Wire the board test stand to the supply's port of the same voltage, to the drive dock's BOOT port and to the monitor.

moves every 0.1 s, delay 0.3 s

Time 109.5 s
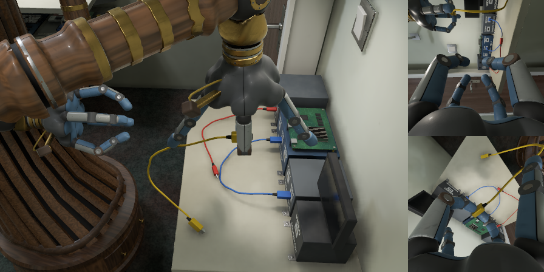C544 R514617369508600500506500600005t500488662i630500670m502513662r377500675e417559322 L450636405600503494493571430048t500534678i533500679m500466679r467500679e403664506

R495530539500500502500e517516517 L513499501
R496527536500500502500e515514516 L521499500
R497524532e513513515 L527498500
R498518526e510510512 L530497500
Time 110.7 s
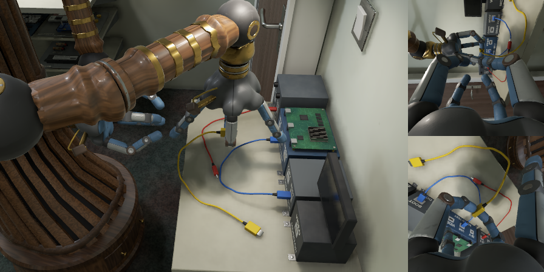C544 R511645401500600500506500600005t500488662i630500670m502513662r377500675e430573336 L469634404600503494494571430048t500534678i533500679m500466679r467500679e406664507

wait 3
L509499500500500501500
L520498499500499502500e517496494
R500501501 L528498499500499503500e521494493
L532498499500499503500
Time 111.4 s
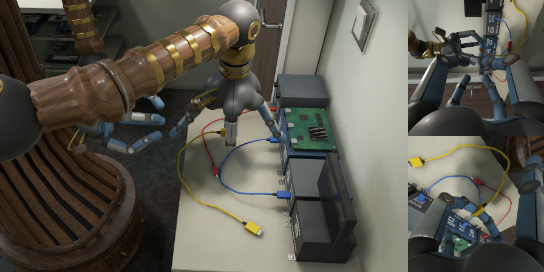C544 R511645401500600500506500600005t500488662i630500670m502513662r377500675e430573336 L469634404600503494494571430048t500534678i533500679m500466679r467500679e406664507

L533499500500499502500
L533500500500500502500t500498500i497500500m500503500r502500500
L533501500t500492500i491500500m500509500r508500500
L531504501t500494501i495500500m500505500r505500500
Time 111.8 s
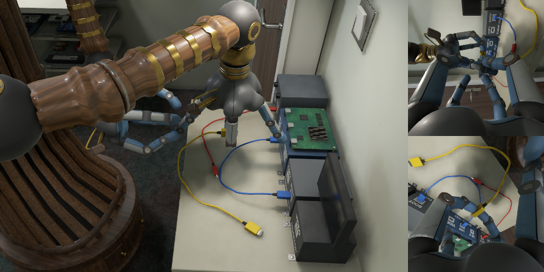C544 R512645401500600500506500600005t500488662i630500670m502513662r377500675e430573336 L481633403600507496492571430048t500534678i533500679m500466679r467500679e413662505

L527512501t500497499i494500498m500506498r506500498
R499500501 L520519501t500499500i497500500m500503500r502500500
L510518501t500495500i496500500m500504500r504500500
L503513501t500496501i496500501m500504501r503500501
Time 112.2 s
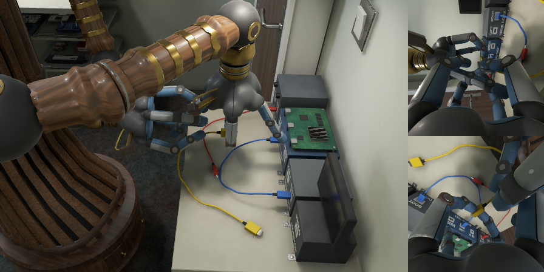C544 R512645401500600500506500600005t500488662i630500670m502513662r377500675e430573336 L495634402600509496491571430036t500528679i528500679m500472679r472500679e418660504

L501507501t500495500i495500500m500505500r504500500
L501503501t500495500i495500500m500505500r505500500
Lt500495500i494500500m500506500r505500500
Lt500495500i494500500m500506500r505500500
